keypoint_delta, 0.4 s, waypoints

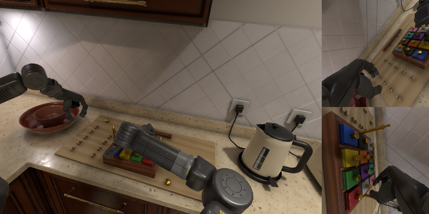R 2 485 530, 60 77 20, -30 -2 95, 7, tips 15 31 124, 16 60 126, 7 46 63, -10 42 56, -22 41 51. L -332 411 605, 0 100 -1, -60 -1 -80, 29, tips 15 -25 124, 24 -69 125, 6 -69 125, -10 -40 66, -21 -39 60. Base. Camera 588, 4 49 87, 100 -8 0

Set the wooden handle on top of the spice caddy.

R523460585430541452441541469t500495500i499508500m500498508r500498509l501498505 L539567625509500492493500512t500500500i500500500m500500500r500501500l500500501
